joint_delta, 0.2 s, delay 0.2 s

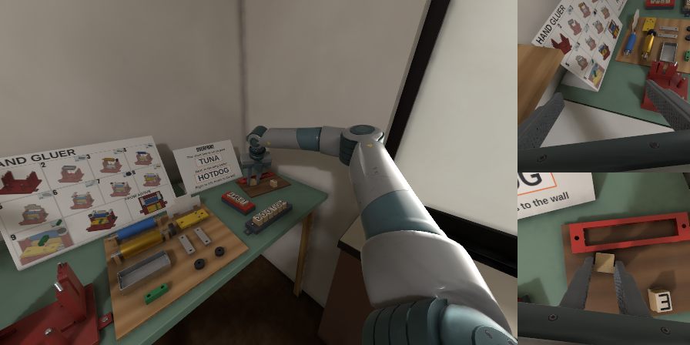R joints 115 54 -118 82 -92 69 49, 745 -502 31, 36 -14 -92, -37 -93 0, 33. L joints 101 63 -54 87 -65 92 -24, 610 371 324, 42 -61 -67, -86 -50 -7, 128. Torso joints 458. Base. Head -38 25. Camera 127 -56 435, 71 -55 -43, -61 -79 0

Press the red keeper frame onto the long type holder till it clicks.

R505498503496505509496490 B500500500
